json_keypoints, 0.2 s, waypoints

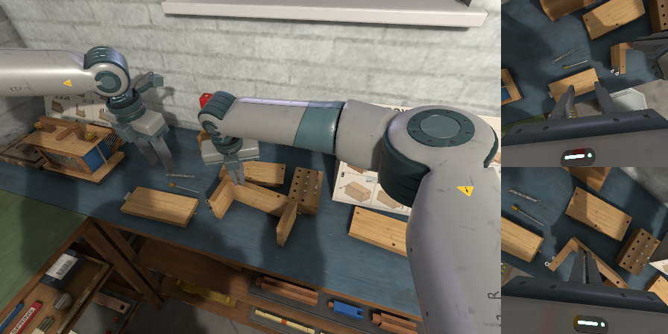R 661 130 120, 23 2 -97, 38 -92 7, 6. L 601 318 196, 13 -2 -99, -18 -98 0, 50. Base. Camera 226 -60 636, 67 24 -70, 30 -95 -4
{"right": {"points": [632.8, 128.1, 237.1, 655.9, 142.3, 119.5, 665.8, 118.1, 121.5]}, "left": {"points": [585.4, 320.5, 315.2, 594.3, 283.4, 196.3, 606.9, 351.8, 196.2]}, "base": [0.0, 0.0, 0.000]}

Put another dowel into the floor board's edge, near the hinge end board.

{"right": {"points": [634.8, 128.3, 227.2, 658.3, 139.4, 109.7, 665.8, 120.9, 111.1]}, "left": {"points": [587.5, 320.9, 314.6, 596.1, 283.7, 195.6, 608.8, 352.2, 195.5]}, "base": [0.1, 0.0, 0.000]}
